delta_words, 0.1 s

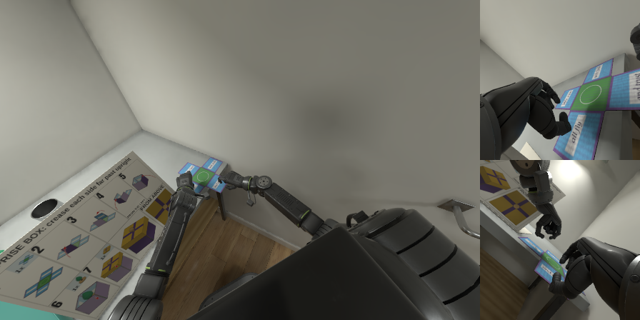R -80 638 407, -62 76 22, -71 -65 26, 10, tips 14 23 90, 14 56 92, 5 36 63, -8 34 55, -18 33 50. L -225 622 409, -13 90 42, 26 44 -86, 10, tips 15 -24 91, 15 -56 91, 5 -37 62, -8 -33 56, -18 -33 50. Base. Head -26 49. Camera 666, 0 75 66, 100 0 0

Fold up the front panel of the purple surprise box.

R left 6 down 30 away 1 ccw 1 close 1t500500500i500500500m500500500r500500500l500500501 L left 1 down 29 tipaway 0 open 1t501501500i500500500m500500500r500500500l500500500 B500500500 E500500
